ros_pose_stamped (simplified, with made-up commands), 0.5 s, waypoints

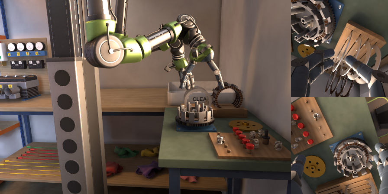R 404 -52 1042, 0 -11 -99, -94 34 -4, 126, tips 0 -75 146, 12 74 147, -12 74 147. L 371 158 1004, 34 -10 -93, -29 93 -21, 21, tips 0 20 146, 12 -18 146, -12 -18 147. Base. Camera 296 -873 1167, -13 97 -20, 99 12 -3
right_pose: {position: {x: 0.4036, y: -0.0520, z: 1.0425}, orientation: {x: 0.575, y: -0.816, z: 0.044, w: 0.031}}
right_gripper: {position: 0.1261}
right_thumb: {thumb_x: 0.0000, thumb_y: -0.0749, thumb_z: 0.1456}
right_index: {index_x: 0.0115, index_y: 0.0737, index_z: 0.1467}
right_middle: {middle_x: -0.0115, middle_y: 0.0737, middle_z: 0.1467}
left_pose: {position: {x: 0.3713, y: 0.1580, z: 1.0044}, orientation: {x: -0.162, y: 0.970, z: -0.079, w: 0.164}}
left_gripper: {position: 0.0205}
left_thumb: {thumb_x: 0.0000, thumb_y: 0.0197, thumb_z: 0.1456}
left_index: {index_x: 0.0115, index_y: -0.0178, index_z: 0.1464}
left_middle: {middle_x: -0.0115, middle_y: -0.0180, middle_z: 0.1467}
base: {forward: 0.0000, left: 0.0000, turn_left: 0.000}

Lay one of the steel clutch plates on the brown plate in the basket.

right_pose: {position: {x: 0.4035, y: -0.0520, z: 1.0425}, orientation: {x: 0.575, y: -0.816, z: 0.044, w: 0.030}}
right_thumb: {thumb_x: 0.0000, thumb_y: -0.0748, thumb_z: 0.1456}
right_index: {index_x: 0.0115, index_y: 0.0736, index_z: 0.1468}
right_middle: {middle_x: -0.0115, middle_y: 0.0736, middle_z: 0.1468}
left_pose: {position: {x: 0.3864, y: 0.1657, z: 1.0195}, orientation: {x: 0.002, y: 0.989, z: -0.017, w: 0.148}}
left_thumb: {thumb_x: 0.0000, thumb_y: 0.0201, thumb_z: 0.1458}
left_index: {index_x: 0.0115, index_y: -0.0181, index_z: 0.1463}
left_middle: {middle_x: -0.0115, middle_y: -0.0179, middle_z: 0.1462}
